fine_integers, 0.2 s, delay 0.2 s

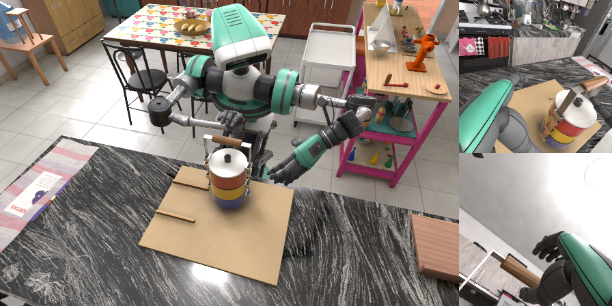R 481 109 306, 99 6 15, -15 6 99, 61, tips 15 8 125, 21 84 126, 4 84 125, -13 85 121, -28 87 110. L 503 281 281, -14 -73 -67, -98 19 0, 96, tips 15 37 106, 21 -130 107, 4 -130 108, -13 -131 105, -31 -125 83. Base. Camera 1111 368 922, -64 -27 -72, -36 93 -3
48050,10853,30584,10189,11679,12715,6083,1543,848,12459,2095,8422,12552,423,8440,12536,-1251,8516,12128,-2833,8686,10984,50324,28053,28138,15345,-18557,6869,9600,1475,3678,10587,2120,-13015,10692,369,-13021,10850,-1261,-13062,10451,-3069,-12516,8321,0,0,0

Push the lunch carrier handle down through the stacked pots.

42962,5178,31576,10196,11694,12715,7247,1525,277,12448,2093,9027,12544,426,9102,12530,-1250,9104,12121,-2723,9316,10830,50328,28012,28171,15348,-18562,6867,9600,1476,3687,10572,2122,-12976,10752,374,-13023,10844,-1254,-13066,10486,-3076,-12483,8392,4,10,3
